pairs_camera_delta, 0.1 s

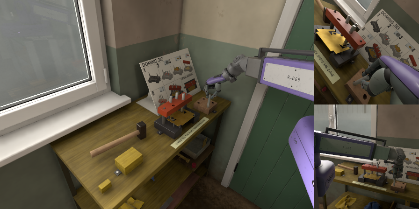R 290 -46 1005, -1 84 54, -88 -26 39, 6, tips 16 38 121, 23 60 122, 6 58 122, -8 30 73, -17 31 64. Base. Camera 1367, 3 -84 -55

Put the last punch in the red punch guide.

position x=+0 y=-7 z=-4 grip=-6 thumb thumb_x=+0 thumb_y=+7 thumb_z=-3 index index_x=-1 index_y=-3 index_z=-1 middle middle_x=+0 middle_y=-5 middle_z=-2 ring ring_x=+0 ring_y=-1 ring_z=-4 little little_x=+1 little_y=+0 little_z=-3
